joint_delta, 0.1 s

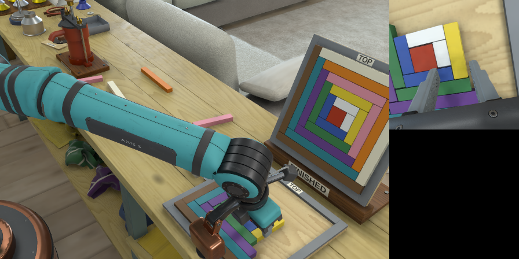R joints 48 27 74 19 72 120, 707 -616 53, 32 12 -94, 14 -99 -8, 42. Base. Camera 329 -1047 719, 37 71 -60, 88 -47 -1

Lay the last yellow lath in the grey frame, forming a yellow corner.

R486485501488526469500 B500500500
